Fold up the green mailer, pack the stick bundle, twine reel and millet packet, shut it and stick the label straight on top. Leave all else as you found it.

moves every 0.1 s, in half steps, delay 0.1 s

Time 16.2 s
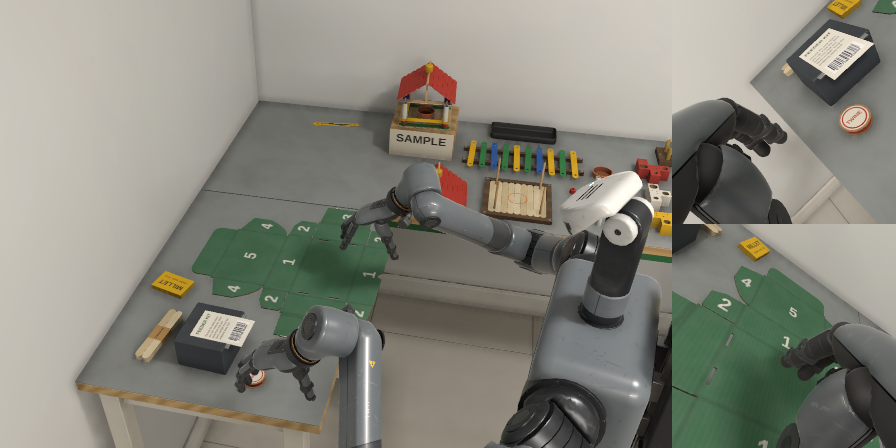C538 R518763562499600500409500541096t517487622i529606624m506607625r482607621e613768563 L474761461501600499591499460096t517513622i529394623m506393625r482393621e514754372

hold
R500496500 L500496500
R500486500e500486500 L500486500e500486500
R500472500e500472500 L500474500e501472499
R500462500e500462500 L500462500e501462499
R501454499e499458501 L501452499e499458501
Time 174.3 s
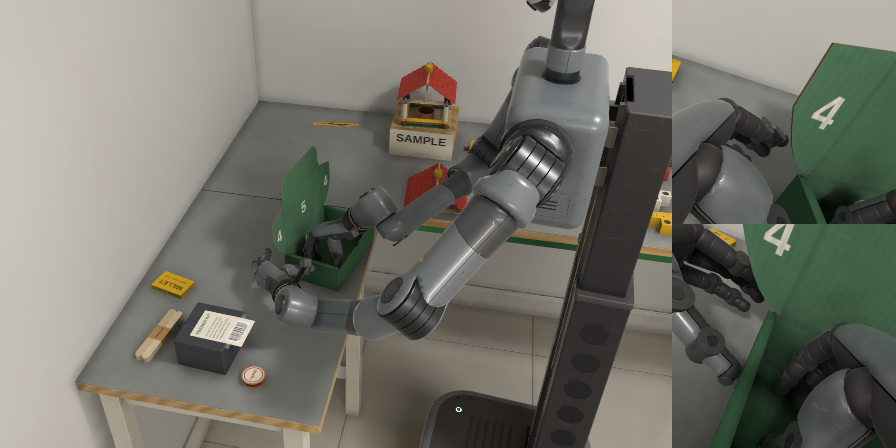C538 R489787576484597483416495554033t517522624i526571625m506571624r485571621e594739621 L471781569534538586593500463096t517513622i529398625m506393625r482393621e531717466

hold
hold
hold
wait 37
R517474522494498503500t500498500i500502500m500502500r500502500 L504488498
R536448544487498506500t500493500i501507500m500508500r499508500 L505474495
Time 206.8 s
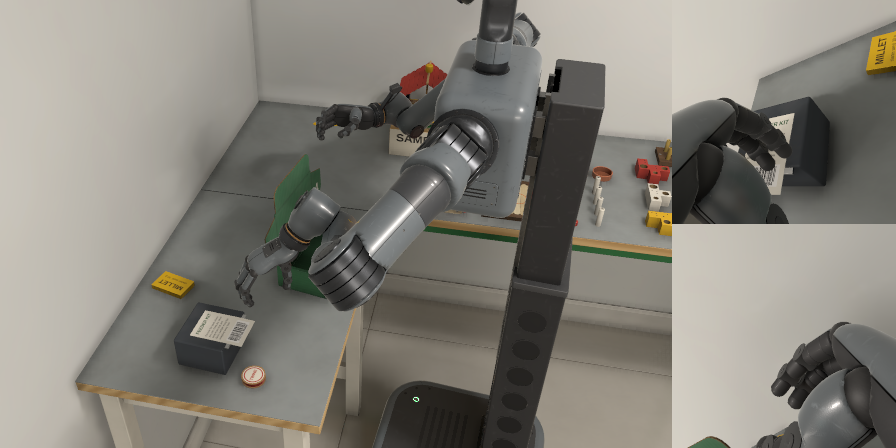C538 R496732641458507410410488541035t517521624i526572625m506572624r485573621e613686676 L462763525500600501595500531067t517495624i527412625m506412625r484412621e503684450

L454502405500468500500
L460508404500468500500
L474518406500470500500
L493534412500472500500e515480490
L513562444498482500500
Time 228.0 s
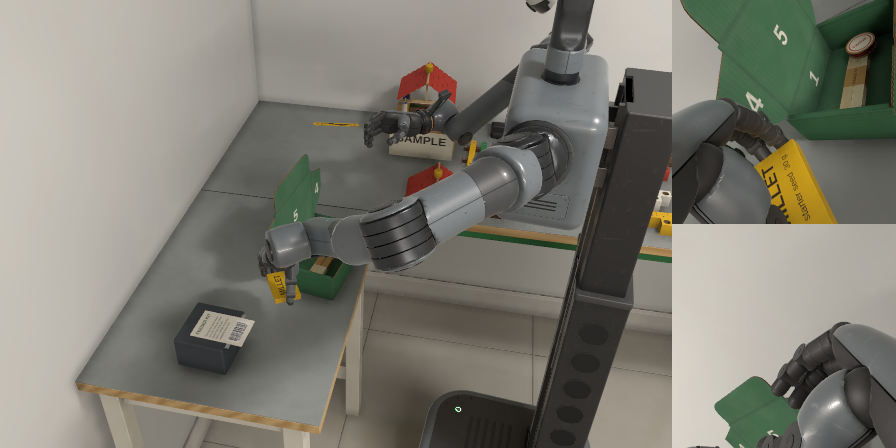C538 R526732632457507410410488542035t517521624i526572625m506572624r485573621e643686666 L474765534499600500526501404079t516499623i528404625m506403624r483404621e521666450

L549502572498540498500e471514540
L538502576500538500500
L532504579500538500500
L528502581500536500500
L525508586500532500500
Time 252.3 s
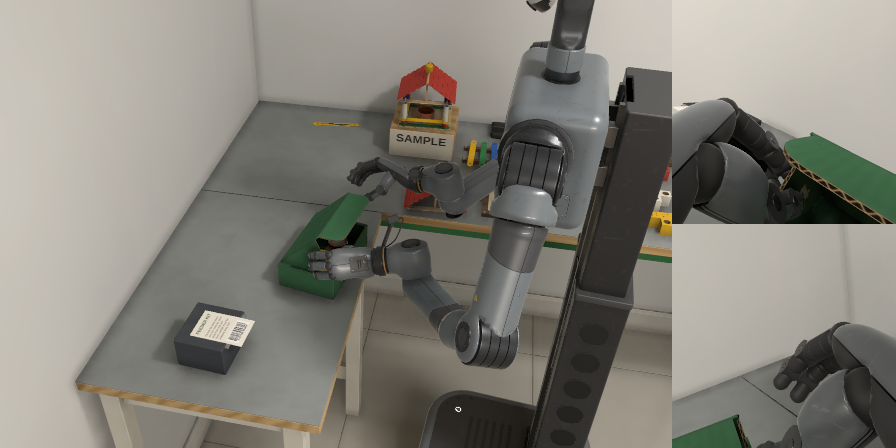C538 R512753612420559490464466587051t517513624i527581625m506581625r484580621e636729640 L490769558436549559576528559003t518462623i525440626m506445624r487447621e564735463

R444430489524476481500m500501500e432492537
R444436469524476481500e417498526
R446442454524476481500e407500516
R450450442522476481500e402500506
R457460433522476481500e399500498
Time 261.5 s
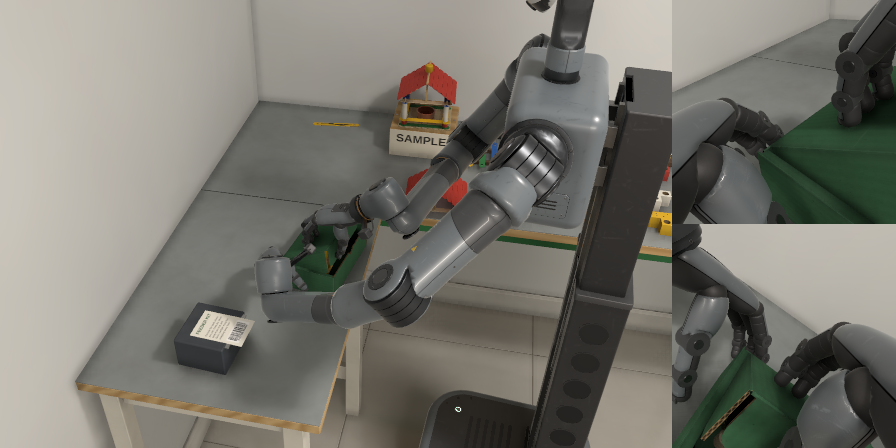C538 R491768569479597509411477539059t516508624i527583625m506584625r485579621e581733626 L473785563538584539562508422084t517504624i528403624m506403625r483403621e524712469

R512520497500500504500
R510520497t500504500i500499500m500498500r500499500
R508516497497500494500t500501500i500499500m500499500r500499500
R506508497495500489500t500499500i500501500m500499500r500501500 Li500503500
R506506497494498485500t500499500i500501500m500501500r500501500
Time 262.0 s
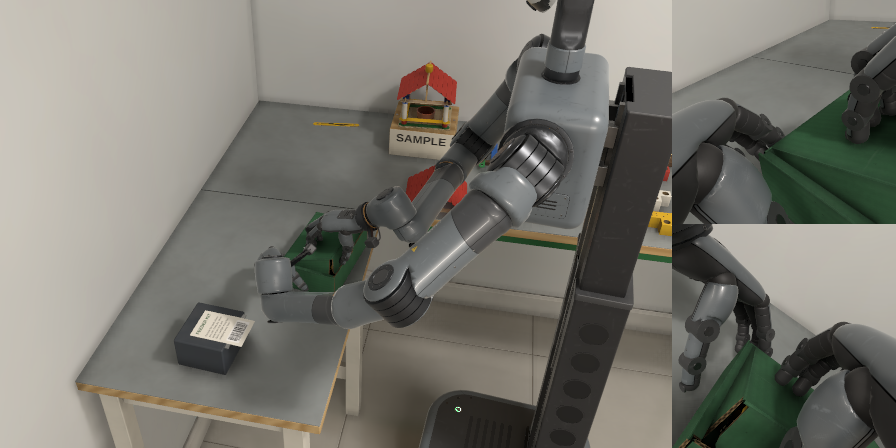C538 R493771569477597510412475539064t516506624i527585625m506587624r484581621e583734626 L473784563538584539562508422084t517504624i528404626m506403625r483403621e525712469

R506508497492498485500i500501500r500501500
R506508499492500481500t500499500i500501500m500501500r500502500 Li500502500
R504508500491500477500t500496500i500503500m500503500r500505500e492498497
R502508498489500477500i501506500m500504501r499510500e490496497
R502510498489500479500t501497500i501506500 Li500501500
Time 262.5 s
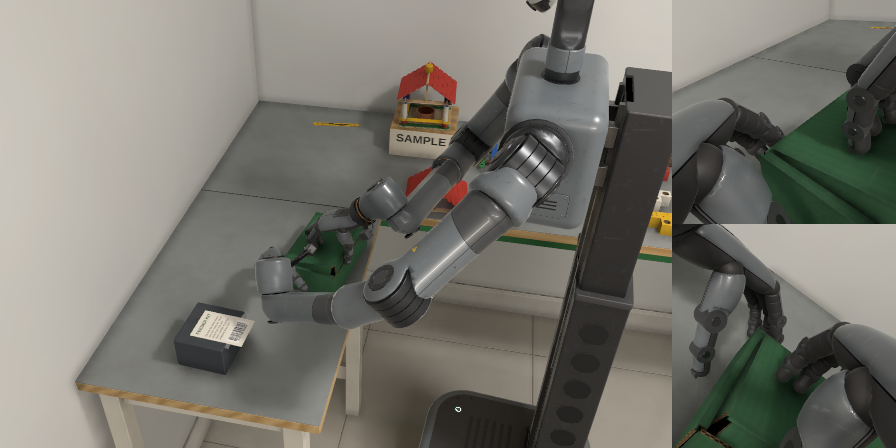C538 R495772568492600504409491540070t516503624i527589625m506591624r484585621e582734625 L473785563538584539562508422084t517504624i528405625m506403625r483403621e525712469

R504512498494500487500t501496500i501506500m500506501r499508500
R506514497i500503500m500506501
R504518500i500501500m500506500 Li500501500
R502520500
Li500501500
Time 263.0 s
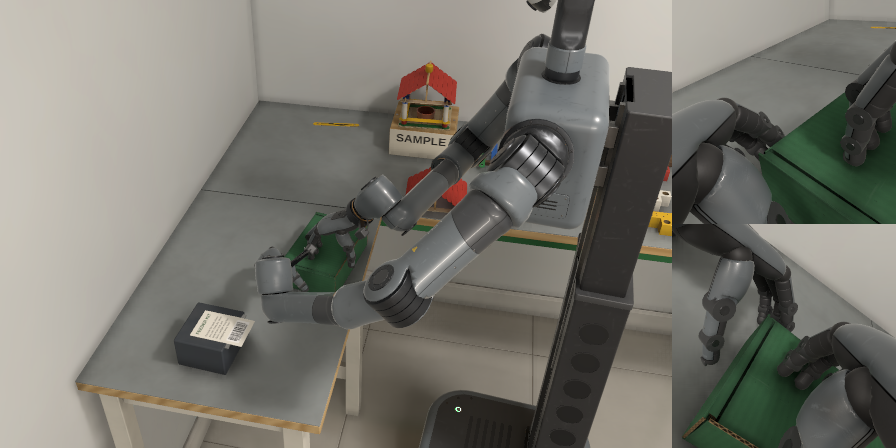C538 R496774567499600501409499541080t517499624i528595625m506595624r483595621e581734624 L473785563538584539562508422084t517504624i528404625m506403625r483403621e525712469

R500514502498498496500 Li500501500
Rm500503501
hold
R498508500 L496502500i500501500
R498486500i500499500m500503502 L486502498i500501500
R499460504498496496500t500501500i500498500m500498502r500498500 L477498491498500502500t500498500m500503500r500502500
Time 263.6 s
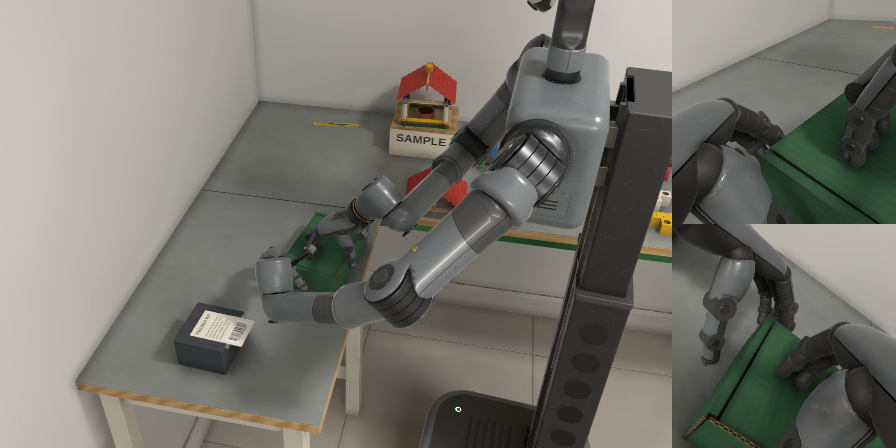C538 R496774567498600501409498540080t517499624i528595625m506596624r483595621e582734624 L473785563538584539562508422084t517504624i528404625m506403625r483403621e525712469

R502444518500484498500t500507500i499493500m500489500r501493500 L475488477498492512500t500492500m500508500r501508500
R510446533500472498500t500511500i499489500m500490499r501489500 L481478460495482523500t500489500m500512500r501511500
R514458545500466500500t500510500i499489500m500490499r501489500e517476568 L492470453496478529500t500490500m500512500r501511500
R515470555502464500500t500509500i499489500m500489500r501489500 L496466452498478531500t500490500m500512500r501512500
R513480559502464500500t500509500i499489500m500488500r501488500 L498468452498480531500t500490500m500512500r501512500
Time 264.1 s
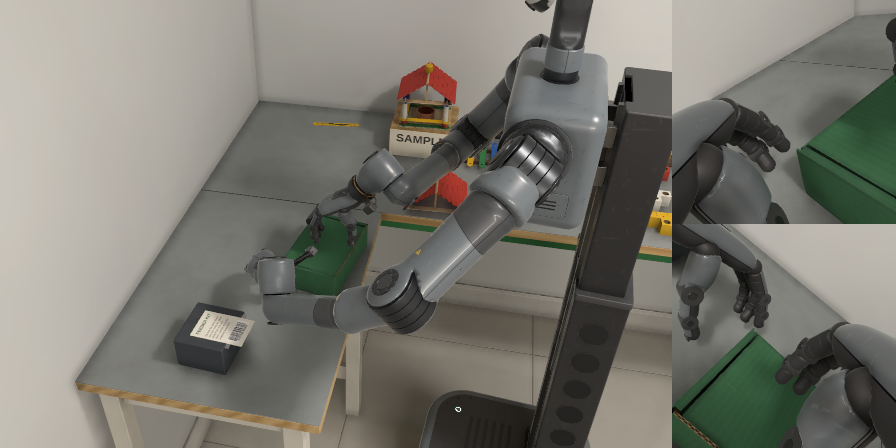C538 R498763574500600501403500524061t517508624i527584625m506587625r484585621e583730634 L467781556521589539568515429067t517493624i528405625m506415625r484414621e527708460

R512486561500464498500t500509500i499488500m500488500r501488500 L500470452498480531500t500491500m500511500r501512500
R512490563500464498500t500509500i499489500m500488500r501489499 L504470451499478528500t500491500m500505500r500505500
R514494565502464500500t500510500i499494500m500495500r501494499 L508472451499478528500t500501500i500503501m500500499r500497500
R514498563502464500500t500505500i500496500m500495500r500497500 L510472448502478530500t500500499i499506500m500501499r500496500
R512498563502466500500t500503499i500496499r500499500 L511476446504478530500t500498500m500502500r500503500e566510460
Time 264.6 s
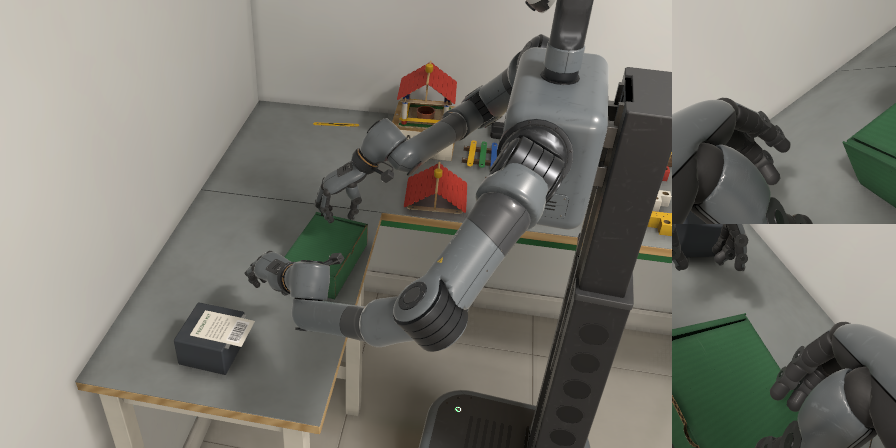C538 R501759591500600502401500489030t517522624i525568625m506569625r486568621e594721652 L466772542488591539575534443049t517481624i528405625m506428624r485426621e536701444

R512500565502466500500t500502500i500499500 L513482442503478528500i499508500e570514465
R512502563500464500500t500503499i500499499 L513484440503478528500t500496500i499511500e569514471
R512502563500464500500t500504499i500499499m500499499 L514492438506478530500t500497500i499512500e562510476
R512502565502466500500t500502500i500501500m500500499 L514496438506478530500i499511500
R510504565502466500500m500501500 L512504438505478528500i500500499
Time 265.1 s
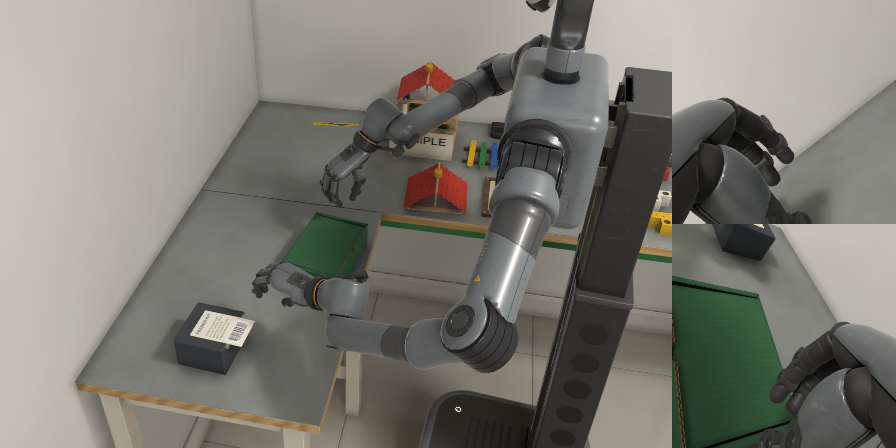C538 R504759608499600504410501457022t517527623i525565624m506566625r486567621e602706666 L469766526455582536572557460038t517479624i527420625m506429624r485429621e554703435

R509504559502466500500m500501501 L510512438507478527500t500496499i500499500m500501500
R507502537500478500500 L507522443510478529500t500499500i500505500m500499500
L500530448508478529500i500504500m500499500
R500500500500500498500 L481546458505480524500i500505500
L464556470502482518500t500501500i500503500
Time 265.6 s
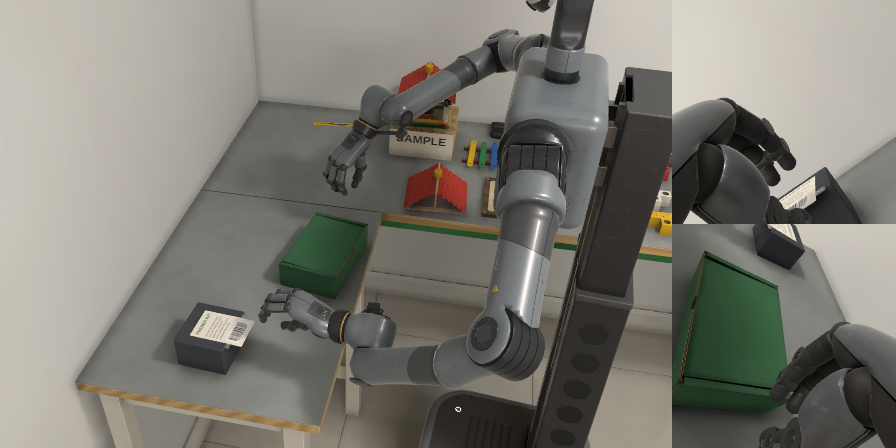C538 R506760620498600505422501438022t517528624i525566625m506567625r486567621e605694671 L470769510429564529560577479032t517476624i526427625m506429624r485429621e563707434

L472540487499488510500
L490514497
hold
hold
hold
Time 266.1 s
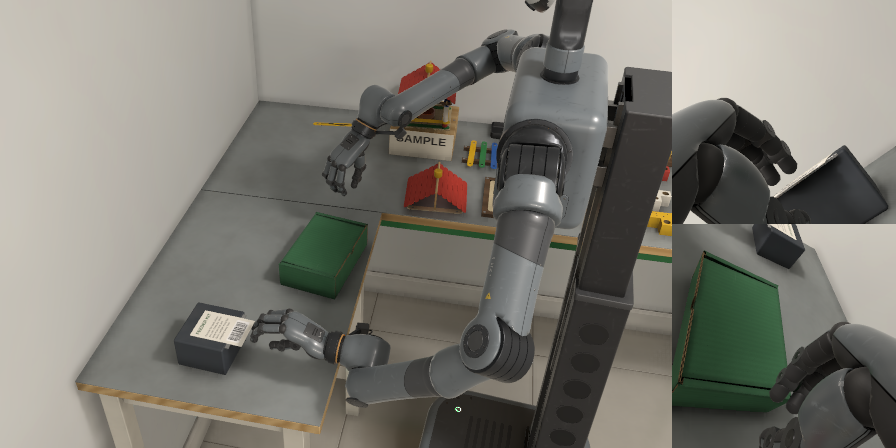C538 R506760619499600505422502438022t517528624i525566625m506567625r486567621e605694671 L465777506421557523555582484032t517477624i526429625m506429624r485429621e562715440

hold
hold
R502500500
hold
hold
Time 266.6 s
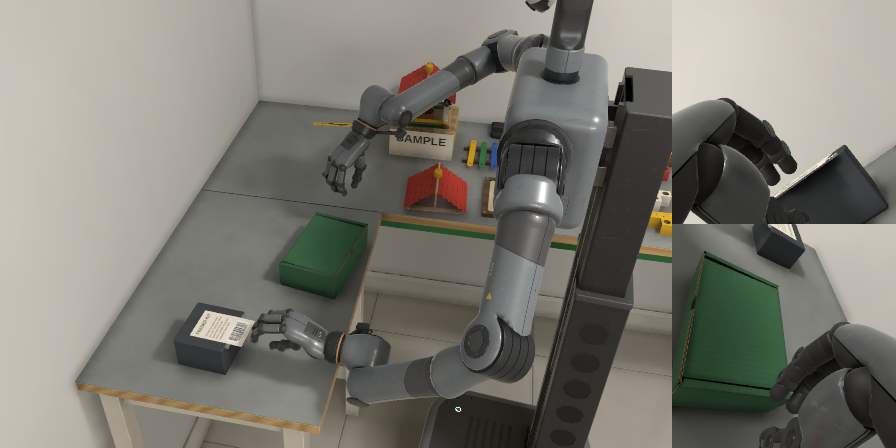C538 R506760619499600505422502438022t517528624i525566625m506567625r486567621e605694671 L465777506421557523555582484032t517477624i526430625m506429624r485429621e562715440

hold
hold
L470496506
L445492513500502500500t500498500i500502500m500503500r500502500
L447492513t500494499i500503500m500501500
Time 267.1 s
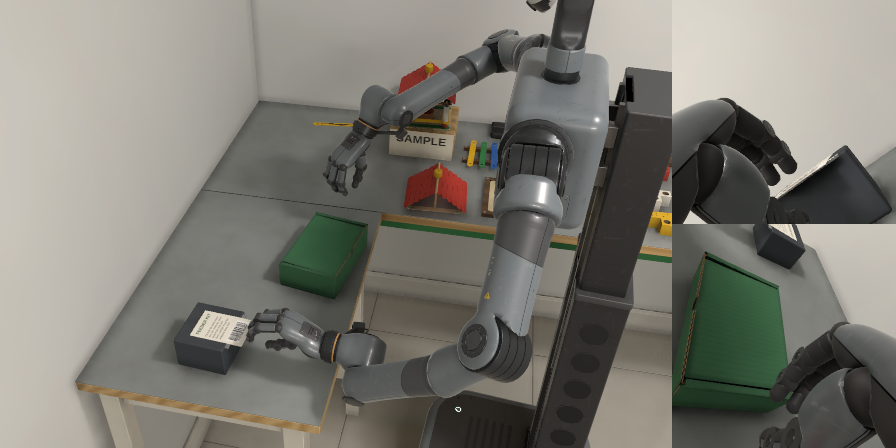C538 R507760619498600505422502438022t517528624i525566625m506567625r486567621e605694671 L461776507421557523555582484032t517477624i526430625m506429624r485429621e561716441

L465498510t500498500i500501500m500502500
L473500509t500494499i500503500m500502500
L477498507t500501500i500499500m500501500
L486498504i500499500
hold
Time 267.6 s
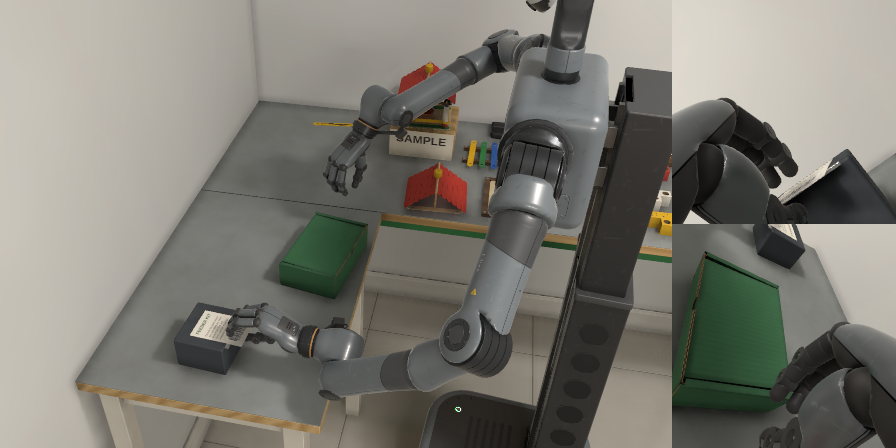C538 R507760619498600505422502438022t517528624i525566625m506567625r486567621e605694671 L452775509421557524555582483025t517473623i525432625m506432624r485431621e554717445

hold
L500500500t500499500i500503500m500503500r500503500
Lt500496500i500505500m500505500r500505500
Lm500505500r500506500
Lt500497500i500505500m500505500r500506500
Lt500497500i500505500m500505500r501506500
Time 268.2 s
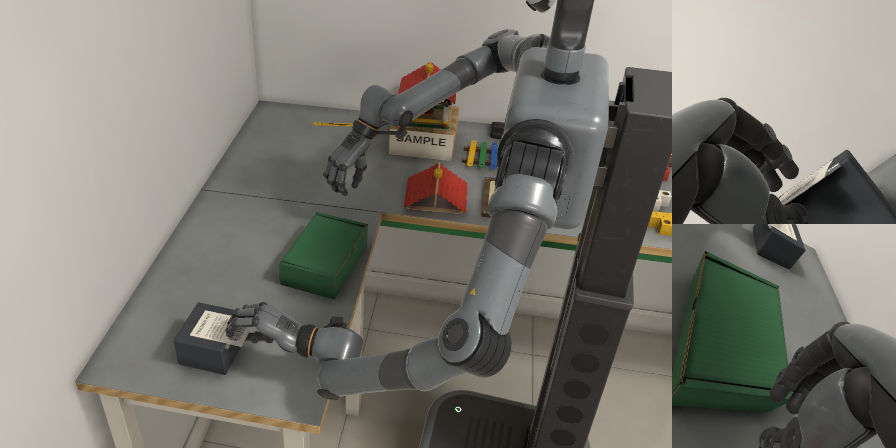C538 R507760619499600505422502438022t517528624i525566625m506567625r486567621e605694671 L451775510421557524555582483020t517471623i525435625m506436625r486435621e554717445

Lt500497500i500505500m500505500r501506500
Lt500497500i499505500m500505500r501506500
Lt500497500i499505500m500505500r501506500
Lt500496500i499506500m500505500r501506500
Li499506500m500505500
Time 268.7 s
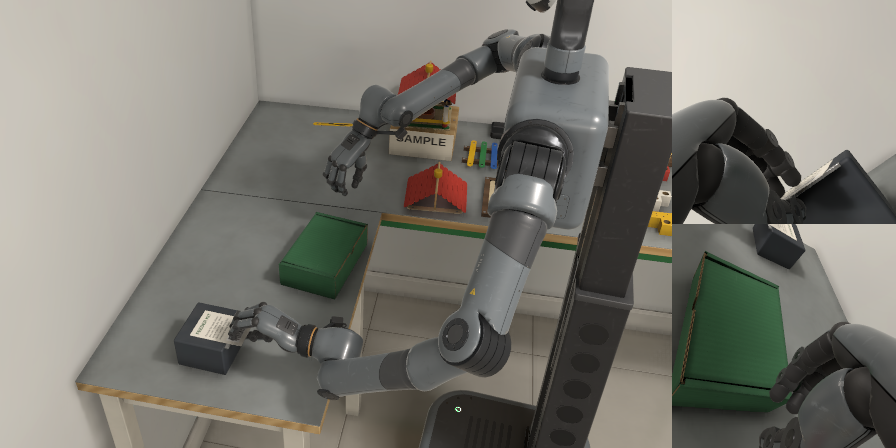C538 R506760619499600505422502438022t517528624i525566625m506567625r486567621e605694671 L451775510421557523555582483008t517467623i524443625m506444625r487445621e554717445

Lt500496501
Lt500495500i500501499m500500499
Lt501495498i500505498m500503498r500503499
Lt502486495i499511496m500506497
Lt503479491i499516494m500509496r500505498
